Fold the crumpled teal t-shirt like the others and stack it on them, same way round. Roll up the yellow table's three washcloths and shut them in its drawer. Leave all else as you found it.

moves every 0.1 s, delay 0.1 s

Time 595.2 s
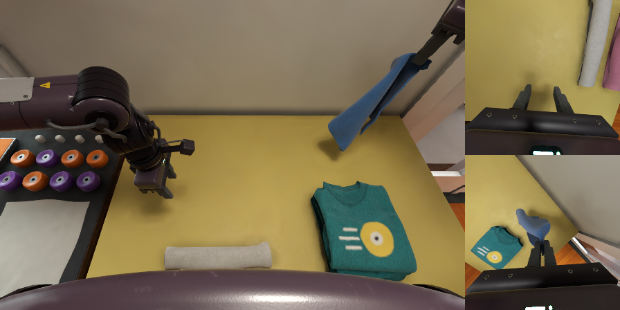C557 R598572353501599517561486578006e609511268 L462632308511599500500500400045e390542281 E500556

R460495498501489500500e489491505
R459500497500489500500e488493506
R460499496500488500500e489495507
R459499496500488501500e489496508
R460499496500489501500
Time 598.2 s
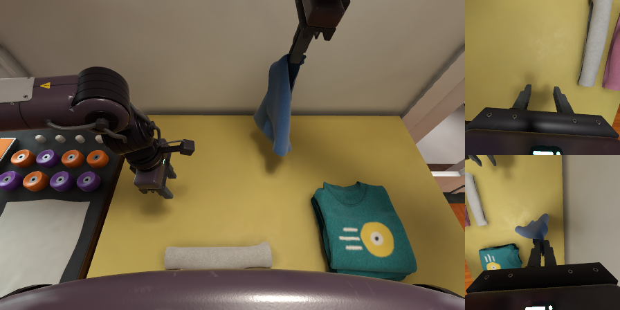C557 R533570350490599514500486599006e586502279 L463633308511599500500500400045e390542281 E500556

hold
hold
hold
hold
hold
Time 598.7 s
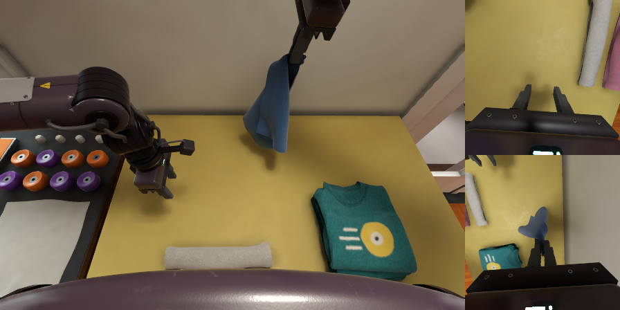C557 R533570350490599514500486599006e586502279 L463633308511599500500500400045e390542281 E500556

hold
hold
hold
hold
hold
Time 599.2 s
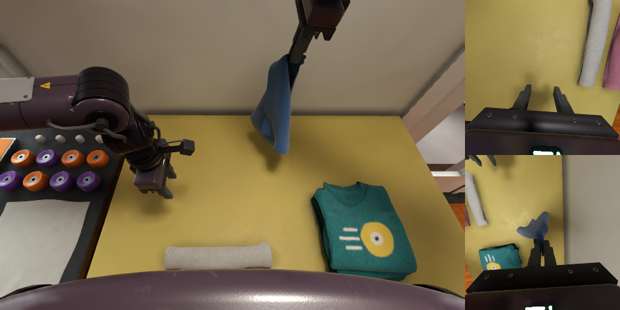C557 R533570350490599514500486599006e586502279 L463633308511599500500500400045e390542281 E500556

hold
hold
hold
hold
hold
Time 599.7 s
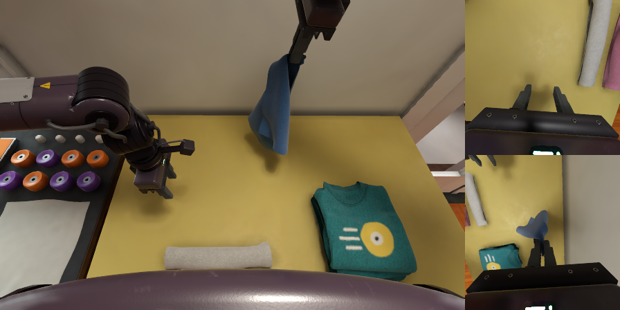C557 R533570350490599514500486599006e586502279 L463633308511599500500500400045e390542281 E500556

hold
hold
hold
hold
hold
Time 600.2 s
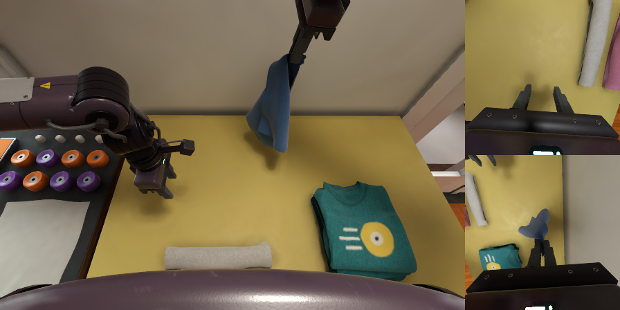C557 R533570350490599514500486599006e586502279 L463633308511599500500500400045e390542281 E500556

hold
hold
hold
hold
hold
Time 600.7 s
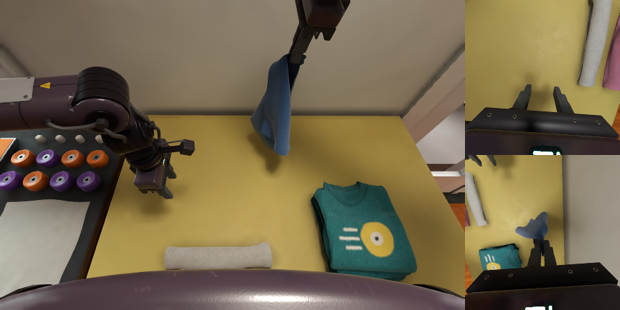C557 R533570350490599514500486599006e586502279 L463633308511599500500500400045e390542281 E500556

hold
hold
hold
hold
hold
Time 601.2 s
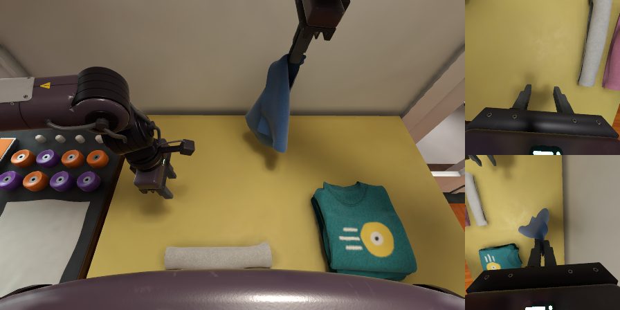C557 R533570350490599514500486599006e586502279 L463633308511599500500500400045e390542281 E500556

hold
hold
hold
hold
hold
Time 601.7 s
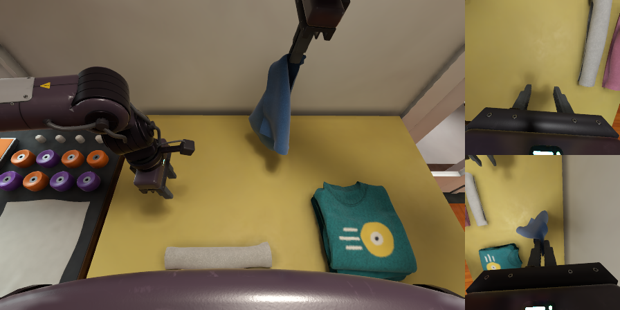C557 R533570350490599514500486599006e586502279 L463633308511599500500500400045e390542281 E500556

hold
hold
hold
hold
hold
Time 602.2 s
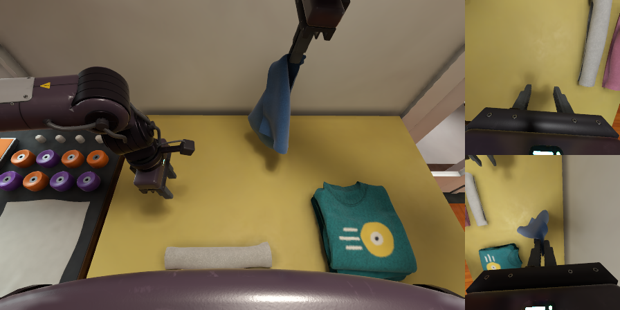C557 R533570350490599514500486599006e586502279 L463633308511599500500500400045e390542281 E500556

hold
hold
hold
hold
hold
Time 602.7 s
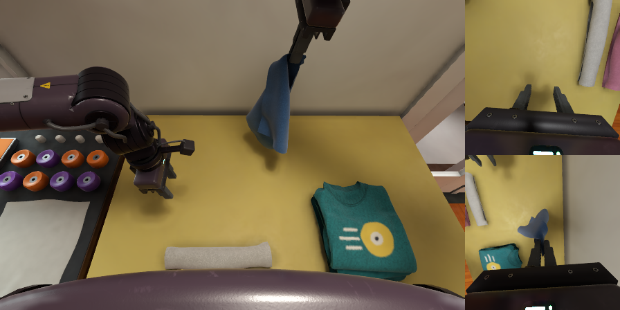C557 R533570350490599514500486599006e586502279 L463633308511599500500500400045e390542281 E500556

hold
hold
hold
hold
hold
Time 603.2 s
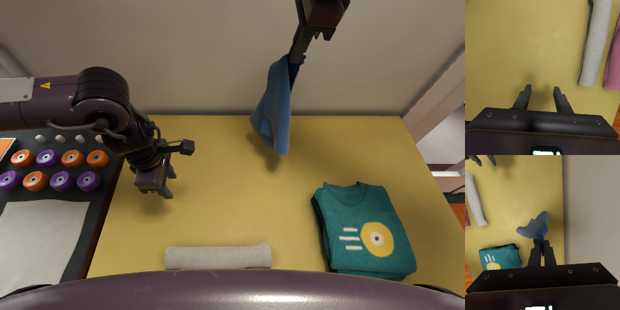C557 R533570350490599514500486599006e586502279 L463633308511599500500500400045e390542281 E500556

hold
hold
hold
hold
hold
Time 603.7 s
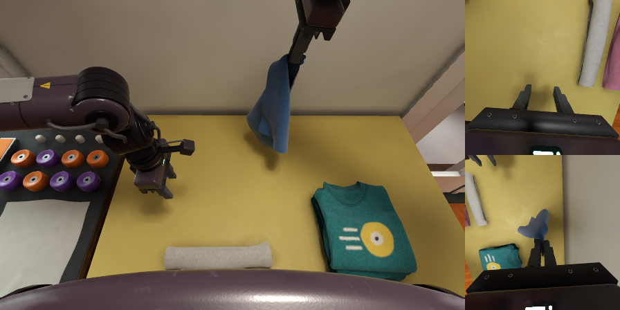C557 R533570350490599514500486599006e586502279 L463633308511599500500500400045e390542281 E500556

hold
hold
hold
hold
hold
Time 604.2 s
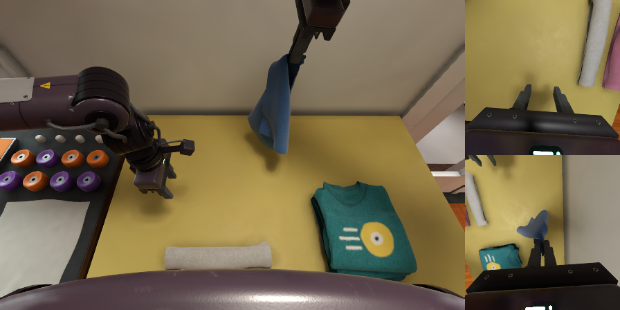C557 R533570350490599514500486599006e586502279 L463633308511599500500500400045e390542281 E500556

hold
hold
hold
hold
hold
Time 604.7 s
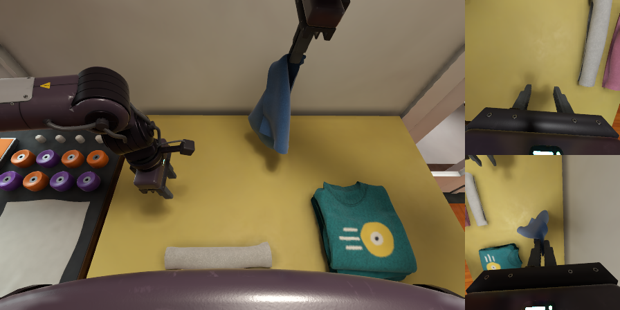C557 R533570350490599514500486599006e586502279 L463633308511599500500500400045e390542281 E500556

hold
hold
hold
hold
hold
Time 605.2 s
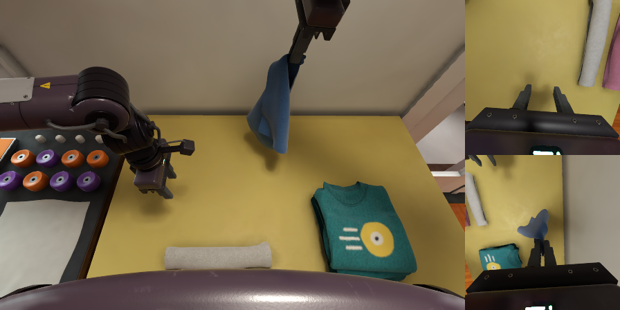C557 R533570350490599514500486599006e586502279 L463633308511599500500500400045e390542281 E500556

hold
hold
hold
hold
hold
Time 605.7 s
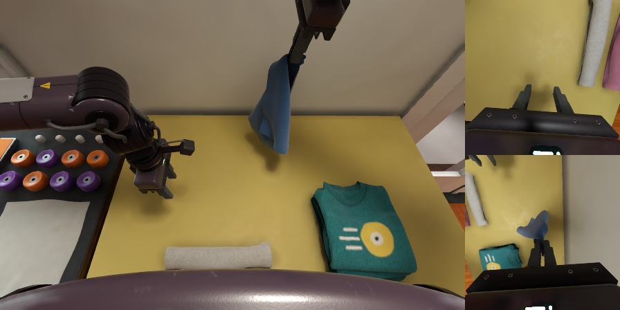C557 R533570350490599514500486599006e586502279 L463633308511599500500500400045e390542281 E500556

hold
hold
hold
L507495506500500493500
L513490513500500486497
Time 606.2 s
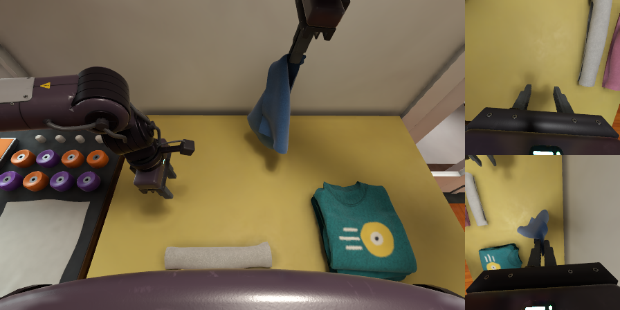C557 R533570350490599514500486599006e586502279 L463632308512599500499500400045e390542281 E500556

L514488516500500484500
L514488516500500484500
L515488516500499484500
L515487516500499483500
L515487515500500483500
